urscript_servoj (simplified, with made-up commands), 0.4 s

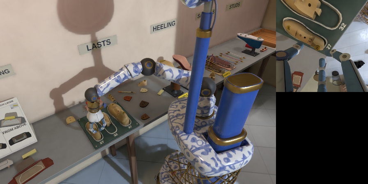R joints -61 65 47 59 -46 68 -94, 151 625 107, 1 8 -100, -96 -29 -4, 50, tips 0 -64 147, 15 9 146, -15 9 147. Torso joints 535. Base. Camera -649 573 922, 78 -20 -59, -29 -96 -5
servoj([-1.0646, 1.1389, 0.8250, 1.0212, -0.8089, 1.1862, -1.6381])
rq_move(166)
set_thumb([0.000, -0.064, 0.147])
set_index([0.015, 0.009, 0.146])
set_middle([-0.015, 0.009, 0.147])
set_torso([0.535])
set_base([0.000, 0.000, 0.0000])

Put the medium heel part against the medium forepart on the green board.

servoj([-1.0702, 1.1452, 0.8235, 1.0098, -0.8094, 1.1909, -1.6408])
rq_move(165)
set_index([0.015, 0.008, 0.146])
set_base([0.008, -0.049, 0.0000])
